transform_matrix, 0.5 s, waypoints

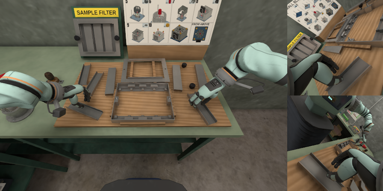R 436 -215 46, 0 0 -100, -29 96 0, 21, tips 13 22 104, 17 56 105, 3 56 105. L 445 233 43, 1 -1 -100, -93 37 -1, 17, tips 12 -24 104, 17 -55 105, 4 -54 105. Base. Head 0 40. Camera 187 0 424, 61 0 -79, 0 -100 0
right matrix: -0.958 -0.288 0.001 0.436 -0.288 0.958 0.000 -0.215 -0.001 0.000 -1.000 0.046; gripper: 0.021; thumb: 0.013 0.022 0.104; index: 0.017 0.056 0.105; middle: 0.003 0.056 0.105
left matrix: -0.369 -0.929 0.005 0.445 -0.929 0.369 -0.007 0.233 0.004 -0.007 -1.000 0.043; gripper: 0.017; thumb: 0.012 -0.024 0.104; index: 0.017 -0.055 0.105; middle: 0.004 -0.054 0.105
base: 0.000 0.000 0.000
head: 0.000 0.698

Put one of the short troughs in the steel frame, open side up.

right matrix: -0.958 -0.288 0.001 0.436 -0.288 0.958 -0.002 -0.215 -0.001 -0.003 -1.000 0.046; middle: 0.003 0.056 0.104
left matrix: -0.363 -0.932 0.007 0.446 -0.932 0.363 -0.006 0.232 0.003 -0.009 -1.000 0.027; gripper: 0.002; thumb: 0.013 -0.033 0.104; index: 0.017 -0.047 0.105; middle: 0.004 -0.044 0.105
